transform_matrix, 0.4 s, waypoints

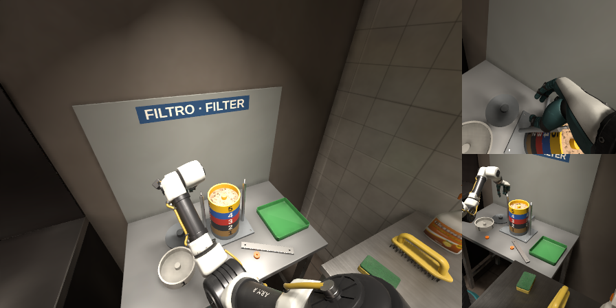R 583 -240 261, 2 5 -100, 96 -27 1, 36, tips 15 21 124, 23 72 125, 7 73 125, -10 40 66, -22 39 59. Base. Camera 63 -59 790, 66 -54 -52, -63 -78 0
matrix: 0.264 0.964 0.023 0.583 0.963 -0.265 0.052 -0.240 0.056 0.008 -0.998 0.261; gripper: 0.036; thumb: 0.015 0.021 0.124; index: 0.023 0.072 0.125; middle: 0.007 0.073 0.125; ring: -0.010 0.040 0.066; little: -0.022 0.039 0.059
base: 0.000 0.000 0.000

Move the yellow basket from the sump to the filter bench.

matrix: 0.232 0.973 0.014 0.545 0.972 -0.232 0.033 -0.299 0.035 0.006 -0.999 0.315; index: 0.023 0.073 0.126; little: -0.021 0.039 0.059
